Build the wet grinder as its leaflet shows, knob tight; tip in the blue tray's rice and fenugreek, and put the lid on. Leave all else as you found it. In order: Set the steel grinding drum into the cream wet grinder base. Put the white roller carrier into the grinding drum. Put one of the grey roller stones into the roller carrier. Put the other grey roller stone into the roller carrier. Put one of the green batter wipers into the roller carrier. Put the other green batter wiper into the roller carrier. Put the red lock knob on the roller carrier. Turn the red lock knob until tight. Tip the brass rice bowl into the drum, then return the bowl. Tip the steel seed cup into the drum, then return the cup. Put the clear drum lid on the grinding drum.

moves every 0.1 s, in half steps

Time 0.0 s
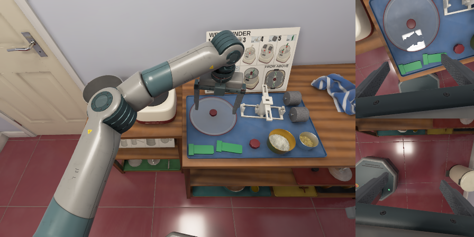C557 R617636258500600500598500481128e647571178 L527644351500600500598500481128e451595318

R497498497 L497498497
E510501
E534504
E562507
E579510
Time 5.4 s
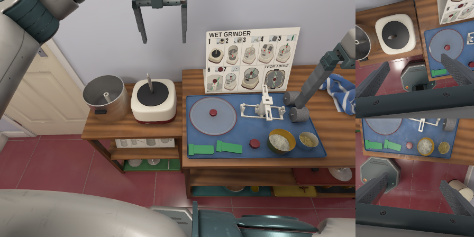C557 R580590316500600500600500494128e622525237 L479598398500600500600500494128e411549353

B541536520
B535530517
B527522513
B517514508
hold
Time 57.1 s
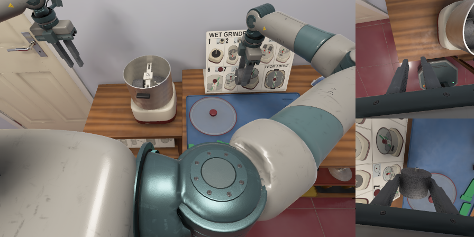C557 R560651399500600500498500400069e594576321 L388623399500600500600500499030e322561345

R340442518e438482580
R340442518
R340442518
R340442516
R340444516 L499498496
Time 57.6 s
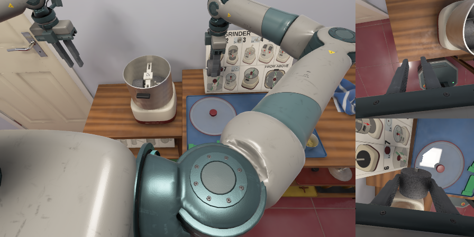C557 R527640404500600500499500400069e581573337 L388623399500600500600500499030e322561345

R340450516
R338458518
R336472518
R338484518500498500500
R346494516
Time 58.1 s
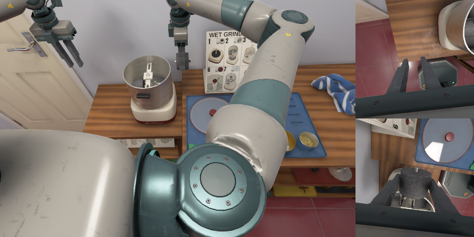C557 R494634408500600500499500400069e559571353 L388623399500600500600500499030e322561345

R360500514
R386502511
R414500507
R450498504
hold
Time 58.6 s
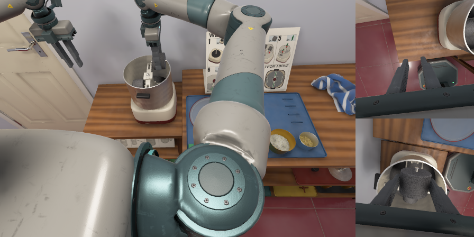C557 R471635411500600500500500400069e540571361 L387623399500600500600500499030e321561345

hold
hold
hold
R501494496
R501500496
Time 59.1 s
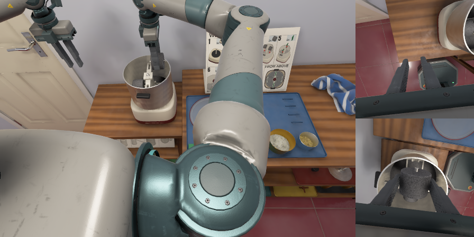C557 R470635411500600500500500400069e540571361 L388623399500600500600500499030e321561345

R505514497
R507534496
R505558497
R504576497
R502586498
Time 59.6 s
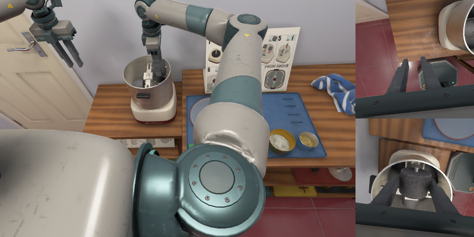C557 R471645411500600500500500400069e540576360 L388623399500600500600500499030e321561345

R502588498
R501588496
R501580496
R501566496
R502548498
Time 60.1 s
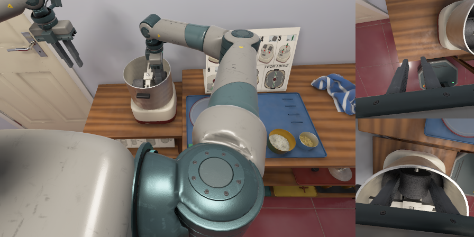C557 R470663411500600500500500400069e539586359 L387623399500600500600500499030e321561345

R504540497
R504530499
R504524497
R504524497
R504524497
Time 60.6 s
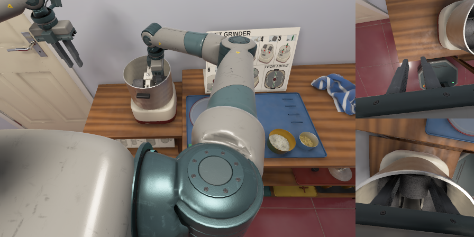C557 R470670411500600500500500400069e538590359 L387623399500600500600500499030e321561345

R504520497
hold
hold
hold
hold
R504506497500500500513
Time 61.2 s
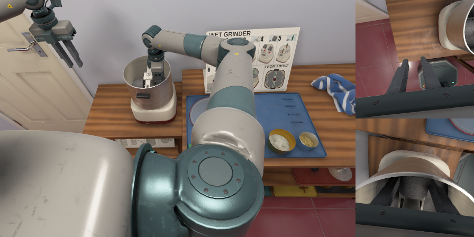C557 R470671411500600500500500400069e537591358 L387623399500600500600500499030e322561345

hold
R504504497
hold
R502480498
R502454498
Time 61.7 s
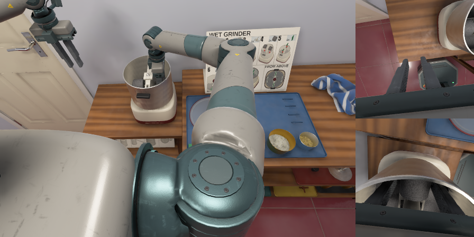C557 R471672411500600500500500400082e537592358 L388623399500600500600500499030e322561345

R502414498
R502374498
R505348493500502500497
R513336485
R536362458498502498489
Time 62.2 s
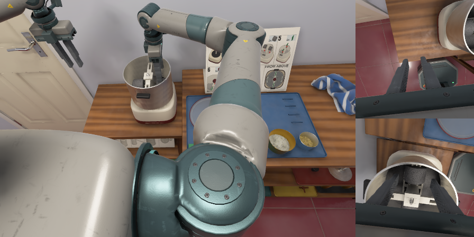C557 R471648410500600501499501400079e541579360 L388623399500600500600500499030e321561345

R568408423498504500500
R599458394498506500489
R616490379498508500500
R619512372498510500497e631506423
R617532373498510498500
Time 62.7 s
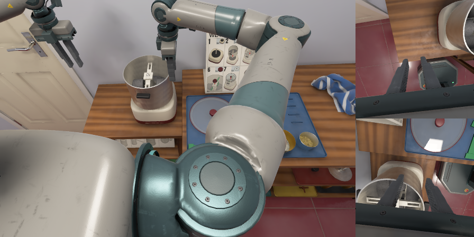C557 R487637394500600501496501400054e564574350 L388623399500600500600500499030e321561345

R612552376498510498500
R608570378496508501500
R605580383496508501500
R605586383498508500500
R604586385498508500500
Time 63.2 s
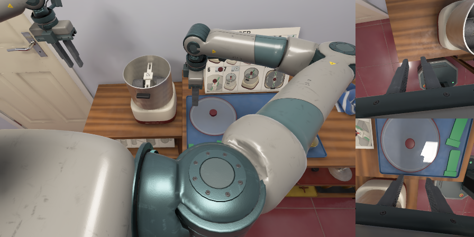C557 R512651367500600501489500401054e588580328 L388623399500600500600500499030e321561345

R602586386498508500500
R602586388498508498500
R602586388500506498500
R597582393500506500500
R590576398500506500500
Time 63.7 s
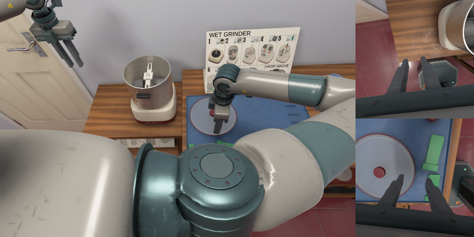C557 R533669345500600500484500401054e604584302 L388623399500600500600500499030e322561345

R576564413500506500500
R562550431
R542532453500504500500
R521516473
hold
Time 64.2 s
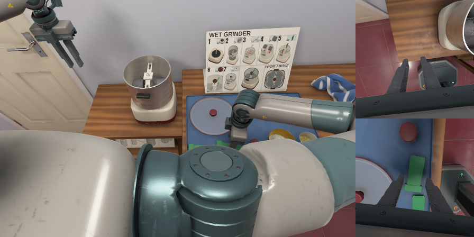C557 R545679332500600500481500402054e610582285 L388623399500600500600500499030e322561345

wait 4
R500498498
hold
hold
R500516500
R498532502e493512518
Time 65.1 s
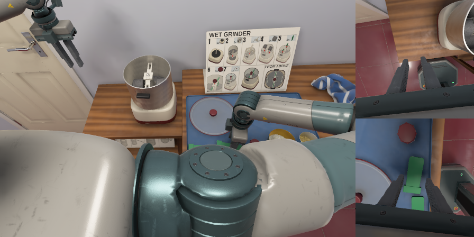C557 R545681331500600500480500402054e610582285 L388623399500600500600500499030e322561345

R498542502e490516522
R498540502
R498538500
R498534498
R497522496
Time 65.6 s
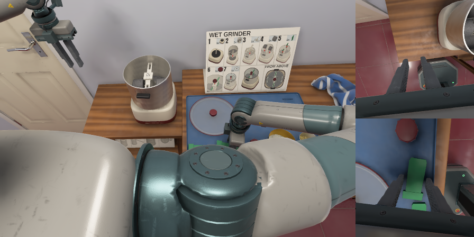C557 R545689332500600500480500402054e609585288 L388623399500600500600500499030e322561345

hold
R500502498
R500500500500500500460
R500500500500500500460
R498500498500500500460
hold
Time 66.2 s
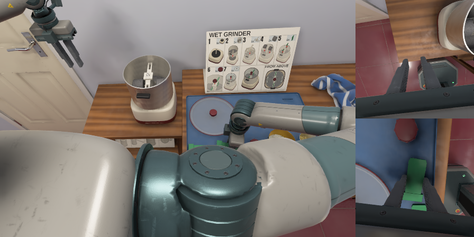C557 R545690332500600500480500402040e609585288 L388623399500600500600500499030e322561345

hold
hold
R500472498 L522494498
R498440500 L548490496
R497398505 L589482495
R491374508498498502500 L619478493
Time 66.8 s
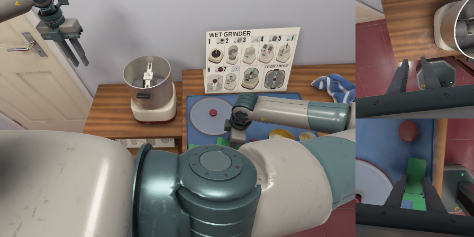C557 R545680332500600500480500402040e610583287 L397621399500600500600500499030e326561348

R473376530500496520500 L643474492
R452396555500494543500 L653472492
R432418579502494563500 L656472493
R419428596502492573500 L655470491
R416430602505494576500 L655470491
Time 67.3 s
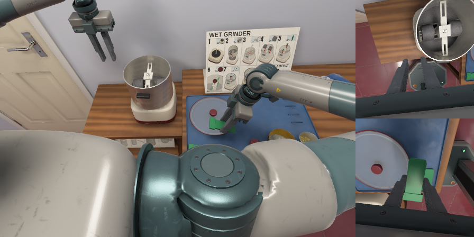C557 R534661345466594499486494401040e611576284 L428616398500600500600500499030e349558361

R413430607507494576500e489510537 L655470491
R415428607509494576500 L655472491
R416428609509496576500 L655472489
R420426608509496576500 L655472491502500500500
R421426606509498576500 L655470491
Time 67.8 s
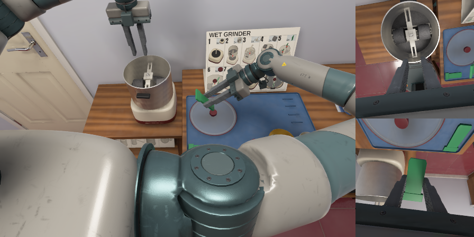C557 R517646367423564500494493400040e608580293 L461610397499600500600501499030e378553367

R423424605511498575500 L653470492
R425422603511498575500 L651472490
R426424600511498575500 L639474491
R431426595508500572500 L625476491
R443436581508500562500 L598480493
